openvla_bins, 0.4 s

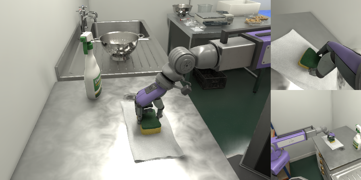R 42 102 694, 5 85 53, -98 13 -12, 25, tips 15 16 122, 15 76 123, 6 35 83, -8 30 75, -18 31 67. Camera 1379, -1 -85 -52

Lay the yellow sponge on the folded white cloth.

128 128 129 128 128 128 25 128 128 128 128 128 128 128 128 130 128 128 130 127 129 129
